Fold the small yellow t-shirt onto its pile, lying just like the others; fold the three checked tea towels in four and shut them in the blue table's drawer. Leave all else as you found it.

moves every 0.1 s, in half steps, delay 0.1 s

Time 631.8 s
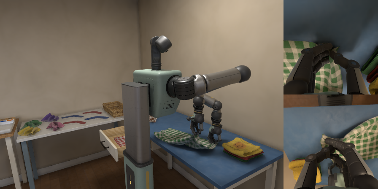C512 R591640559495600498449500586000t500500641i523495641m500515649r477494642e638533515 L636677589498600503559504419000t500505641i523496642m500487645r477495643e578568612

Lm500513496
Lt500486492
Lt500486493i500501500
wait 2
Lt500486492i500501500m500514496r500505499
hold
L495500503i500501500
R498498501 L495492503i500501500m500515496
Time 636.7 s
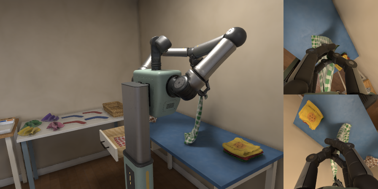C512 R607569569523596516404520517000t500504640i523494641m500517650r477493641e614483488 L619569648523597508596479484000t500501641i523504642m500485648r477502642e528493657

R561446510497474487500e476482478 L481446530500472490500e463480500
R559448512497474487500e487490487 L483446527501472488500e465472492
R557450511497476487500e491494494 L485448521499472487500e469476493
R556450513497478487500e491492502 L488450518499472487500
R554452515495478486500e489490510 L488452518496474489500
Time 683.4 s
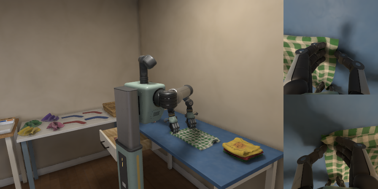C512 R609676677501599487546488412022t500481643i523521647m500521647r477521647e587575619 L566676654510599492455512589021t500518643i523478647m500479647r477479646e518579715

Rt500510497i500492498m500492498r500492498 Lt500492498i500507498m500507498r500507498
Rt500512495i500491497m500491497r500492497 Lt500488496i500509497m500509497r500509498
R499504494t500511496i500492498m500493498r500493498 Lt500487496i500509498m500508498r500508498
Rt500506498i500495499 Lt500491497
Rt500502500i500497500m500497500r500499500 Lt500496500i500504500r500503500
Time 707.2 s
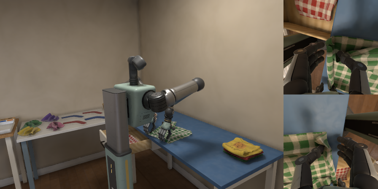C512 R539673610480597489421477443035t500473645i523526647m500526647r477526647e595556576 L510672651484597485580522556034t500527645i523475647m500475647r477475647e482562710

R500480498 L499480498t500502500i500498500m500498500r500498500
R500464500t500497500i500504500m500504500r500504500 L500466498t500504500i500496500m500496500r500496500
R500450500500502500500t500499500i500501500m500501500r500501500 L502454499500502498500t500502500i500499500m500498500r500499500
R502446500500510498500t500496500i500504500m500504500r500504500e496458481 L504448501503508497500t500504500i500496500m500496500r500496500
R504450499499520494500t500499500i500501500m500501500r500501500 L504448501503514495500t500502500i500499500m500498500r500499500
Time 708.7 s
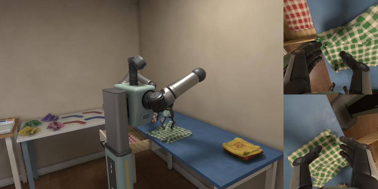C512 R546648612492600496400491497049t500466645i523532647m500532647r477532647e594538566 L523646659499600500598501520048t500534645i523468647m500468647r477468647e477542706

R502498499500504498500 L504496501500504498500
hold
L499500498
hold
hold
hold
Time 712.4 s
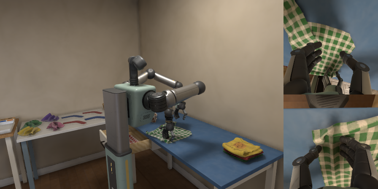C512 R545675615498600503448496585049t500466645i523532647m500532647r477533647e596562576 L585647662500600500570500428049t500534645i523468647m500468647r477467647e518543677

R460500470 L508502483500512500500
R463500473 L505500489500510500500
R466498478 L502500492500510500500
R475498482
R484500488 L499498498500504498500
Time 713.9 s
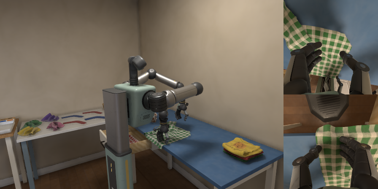C512 R536676608498600503448496585049t500466645i523532647m500532647r477533647e594565580 L587648659500600501562500422049t500534645i523468647m500468647r477467647e519543675

hold
R498498500 L502500492500496502500
L505504487500492502500i500501500
R498494500 L512510476501484502500t500499500m500501500r500501500
R496494499e500488500 L518514467501478502500i500502500m500502500r500502500
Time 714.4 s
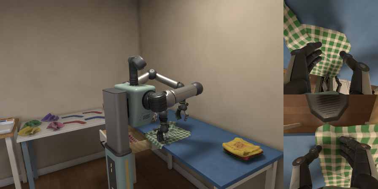C512 R536675608498600503448496585049t500466645i523532647m500532647r477533647e594564580 L588649658499600500566501425048t500534645i523468647m500468647r477467647e521545673

R497494497e498488501 L521518462503472503500t500498500m500501500
R497494497e503496497 L524524460503468503500t500493499i500504499m500504499r500504499
R497494497e500500498 L521530464503468505500t500498500i500502500m500503500r500503500
R497496497 L518534467503466505500t500497500i500503500
R495496497 L514534475503466503500t500491498i500506499m500505499r500506499
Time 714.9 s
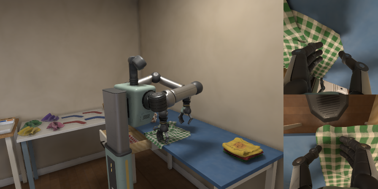C512 R536674607498600503448496585049t500466645i523532647m500532647r477533647e593563581 L594655648495600502584506445041t500530644i523471647m500471646r477471646e530554662

L511536478503466503500t500498500i500503500m500502500r500502500
R493498496 L508538485503466505500t500499500i500501500
R491498496 L505540489503470505500t500496500i500503500m500503500r500503500
R487500493 L501544494503478503500t500500501i500501500m500502500r500502500
R486502491 L498546500502488500500t500498500i500501500m500501500
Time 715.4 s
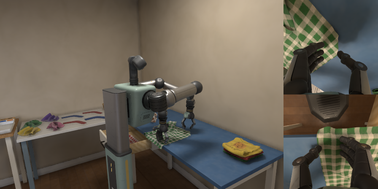C512 R534674606498600503448496585049t500466645i523532647m500532647r477533647e593563582 L597666644490599502596511473033t500525644i523475646m500474646r477475646e535566653

R486506491 L498544501t500494499i500504500m500503500r500504500
R487510493 L496538501500498498500t500501500i500500501m500499500r500499500
R493514496 L496526499m500501500r500500501
R496514499 L498514500t500503501i500499500r500499500e501524494
L498506500e503522495
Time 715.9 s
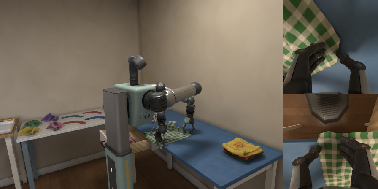C512 R532676605498600503448497585049t500466645i523532647m500532647r477533647e592565583 L597676644490599503597510477031t500524644i523476647m500476646r477476647e536573652

Le503514497
Lt500503502
R498508500
Rt500501501i500499500m500499500r500498500 Lt500502501i500501500r500501500
Rt500503500i500498500m500498500 Lt500500501i500502500
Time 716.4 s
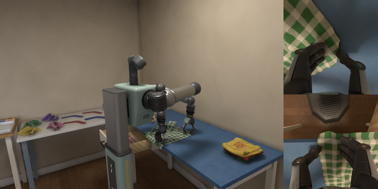C512 R532676605499600502447498585048t500466645i523532647m500532647r477532647e591565584 L597676644491600503597509477029t500523644i523477647m500476646r477476646e536574653

Rt500506499i500496499m500497499r500496499 Lt500502501i500501500m500501500
Rt500508499i500495499m500496499r500496499
Rt500509499i500495499m500495499r500496499 Lt500501501i500501500r500501500
Rt500512498i500494499m500494499r500495499 Lm500499500r500501500
R497508503t500513497i500493499m500493499r500493499 Lt500497500i500503500m500501500r500502500
Rt500512498i500493499m500493499r500493499 Lt500492498i500505499m500504499r500504499
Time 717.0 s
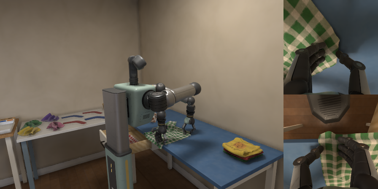C512 R532676604499600502448498585034t500475643i523525646m500526645r477527645e592566584 L597676644491600503597509477028t500522644i523479647m500477646r477478646e536574653

Rt500507500m500495500r500495500 Lt500486495i500508497m500508498r500507498
Rt500501501i500498500m500497501 Lt500487496i500507498r500507498
Rt500498502 Lt500506502i500497501m500500501r500499501
Rt500497502i500500501r500499501 Lt500510504m500497502
Rt500496502m500500501
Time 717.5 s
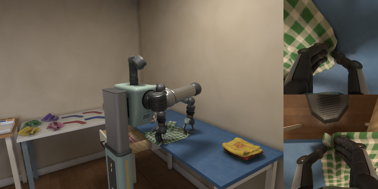C512 R532677605498600503448496585021t500482642i523520645m500521645r477522645e592566583 L597677644490599503597510477013t500513642i523484645m500482645r477483645e536574653

R499506498t500496502i500500501r500500501 Lt500509503
L498502500t500506502
Rt500495502i500501500m500501500r500501500 Lt500506503i500501500m500501500r500501500
Rt500493503i500504501m500503501r500503501 Lt500507503i500501500
Rt500491503i500505501m500504501r500504501
Ri500504500m500504501r500504501 Lt500508503
Rt500489503m500504501r500504501 Lt500509503
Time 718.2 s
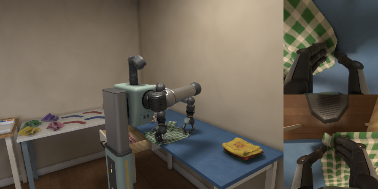C512 R532676605498600503448496585024t500481643i523524647m500522646r477523646e592566583 L597676644490599503597510477018t500517643i523481646m500481646r477481646e536574653

Rt500488503m500504501r500504501 Lt500510503
Rt500487503m500504501 Lt500510504
Rt500493502i500499500m500501500r500500501 Lt500506503i500501500m500501500r500501500
Rt500496502i500499500 Lt500501501
Rt500501501i500498500m500498500r500498500 Lt500502501
Rt500505500i500497499m500496499r500496499 Lt500503501
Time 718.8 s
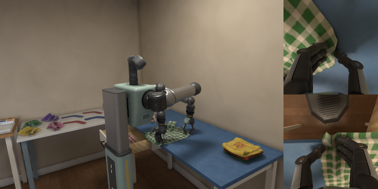C512 R532676605498600503448497585030t500477643i523524646m500525646r477525647e592565583 L597676644490600503597510477018t500517644i523482646m500482646r477482646e536574653

Rt500506499i500496499m500495499r500495499
Rt500510497i500494498m500493498r500493498 Lt500502501
Rt500510498i500494499m500493499r500493499 L496504499t500499500i500502500m500502500r500501500
Rt500507498m500495499r500495499 Lt500495499i500503499m500503499r500503499
Rt500502500m500497500r500497500 Lt500494498i500504499m500504499r500504499
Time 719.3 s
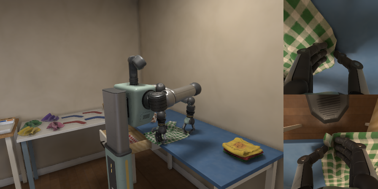C512 R532677605498600503448496585013t500487641i523518645m500518645r477518645e592566583 L597676644491600503597510477015t500516643i523483646m500483646r477483646e536574653

R499506498t500500501 Lt500490496i500506498m500506498r500506498
Rt500498502i500500501m500499501r500499501 Lt500492497
Rt500502500i500498500m500498500r500497500 L496502499t500492497i500505499m500506499r500505499
Rt500503500m500497500 Lr500504499
Rt500508497i500494498m500494499r500494499 Lt500494498i500504499m500505499r500504499
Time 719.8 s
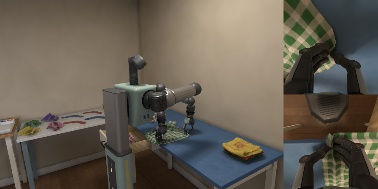C512 R532677605498600504448496585010t500488641i523516645m500516645r477516645e592566583 L597677644490599503597510477000t500506640i523489645m500488645r477489644e536574652

Rt500509497m500493499r500494499 Lt500495499m500504499
Rt500512495i500492498m500491498r500492498 Lt500493498i500504499m500505499r500504499
R500506498r500493498 Lr500504499
Rt500511495i500493498m500491498r500493498 Lt500491496i500504499m500508498r500506499
Ri500495499 Li500504499
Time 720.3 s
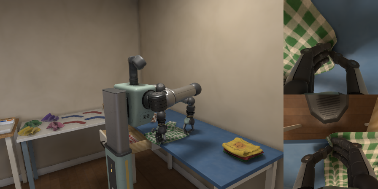C512 R532677605498600504448496585000t500495639i523508643m500512644r477508643e592566583 L597677644490599503597510477000t500505641i523492644m500488645r477490644e536574652

Rt500510495i500496499m500490498r500495499 Lt500488494i500507498m500510497r500508498
Rt500511495 L496504499t500486493m500511497r500509497
Ri500497499m500489497r500496499 Lt500486492i500507497m500512496
Ri500497499 L498504500r500509497
Rt500512494m500488497r500496499 Lt500485492
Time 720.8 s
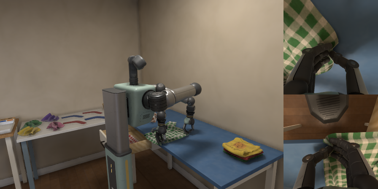C512 R532677605498600504448496585000t500496640i523505643m500513644r477505643e592566583 L597677644490599503597511477000t500505641i523495643m500488646r477492645e536574652

R499508498
Ri500496499
Li500505498m500513495
Rm500487497 Lr500509496
Rr500496499 L498504500500500500500
R500508498
R500504498t500513493 L498500500
R500496500r500496498 L496492501
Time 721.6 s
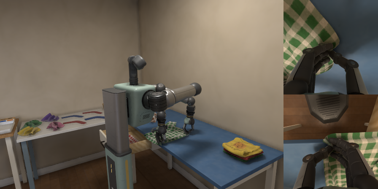C512 R532677605498600504448496585000t500496641i523504643m500512645r477504644e592566583 L597677644489599503597511477000t500504641i523497643m500488646r477493645e536574652

R501484504i500496499m500486496r500496498 L495480503
R501470506t500514493 L495466505i500503499m500514495
R500458508r500497499 L493456504
R500454508t500513493i500497499m500485495 L491452504
R500456510m500484494r500497499 L491456504t500486492m500515495
